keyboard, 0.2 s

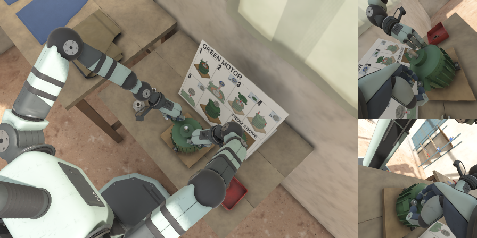R -2 1017 262, -5 100 1, -98 -5 17, 11, tips 14 23 90, 15 56 92, 5 36 62, -8 33 55. L -98 1015 369, 3 100 -3, -97 4 25, 11, tips 14 -23 90, 15 -56 91, 6 -37 62, -8 -34 55. Base. Camera 1136, -7 94 34, 100 8 0

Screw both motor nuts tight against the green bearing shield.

R> q21 L> a1 w2 q21 x1
